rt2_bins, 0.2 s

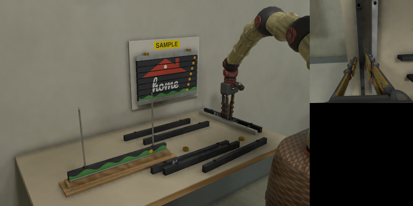R 577 -560 39, 0 0 -100, 34 94 0, 29. Base. Camera 20 820 538, 59 -76 -29, -80 -61 -2

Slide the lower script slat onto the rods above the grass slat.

0 127 128 122 128 128 128 199 128 128 128
